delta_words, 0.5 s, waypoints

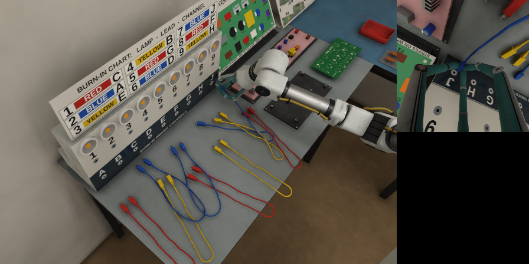R 96 900 838, -48 79 39, -64 -1 -77, 7, tips 0 -16 199, 5 4 197, -6 4 198. Base. Camera 957, 1 82 58, 100 -1 0

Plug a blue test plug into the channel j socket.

R left 8 down 2 away 8 tipaway 0 open 2t500522492i495482495m508482493 B500500500
